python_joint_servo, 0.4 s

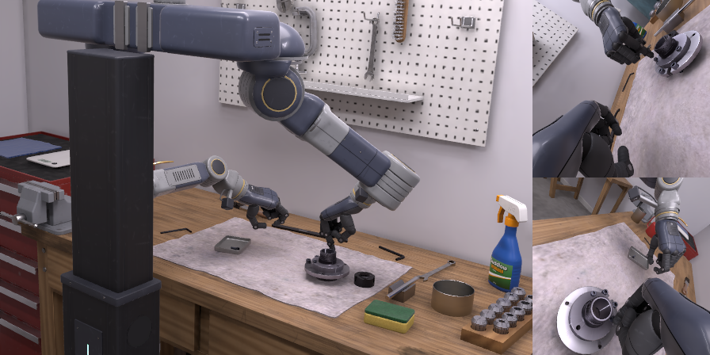R joints 37 55 -84 60 94 -73 -88, 486 -132 71, 0 -1 -100, -22 98 -1, 0, tips 21 44 80, 17 48 125, 6 44 74, -10 40 66, -22 39 60. L joints 56 -4 -63 93 29 -42 -62, 495 70 72, 42 1 -91, -61 74 -27, 8, tips 17 -30 106, 18 -64 108, 7 -43 74, -10 -40 66, -21 -39 60. Torso joints 789. Base. Camera -932 -956 677, 78 57 -26, 60 -80 4
right.servo_j([0.651, 0.957, -1.468, 1.047, 1.637, -1.276, -1.537])
right.gripper.move(0.000)
right.move_thumb(0.021, 0.044, 0.080)
right.move_index(0.017, 0.048, 0.125)
right.move_middle(0.006, 0.044, 0.074)
right.move_ring(-0.010, 0.040, 0.066)
right.move_little(-0.022, 0.039, 0.060)
left.servo_j([0.983, -0.063, -1.100, 1.615, 0.501, -0.741, -1.085])
left.gripper.move(0.008)
left.move_thumb(0.017, -0.030, 0.106)
left.move_index(0.018, -0.064, 0.108)
left.move_middle(0.007, -0.043, 0.074)
left.move_ring(-0.010, -0.040, 0.066)
left.move_little(-0.021, -0.039, 0.060)
torso.move(0.789)
base.move(0.000, 0.000, 0.000)

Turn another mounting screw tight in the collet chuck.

right.servo_j([0.313, 1.084, -1.457, 0.672, 1.718, -1.604, -2.159])
right.move_index(0.017, 0.049, 0.125)
left.servo_j([0.984, -0.068, -1.098, 1.619, 0.498, -0.744, -1.088])
left.gripper.move(0.009)
left.move_index(0.018, -0.063, 0.108)
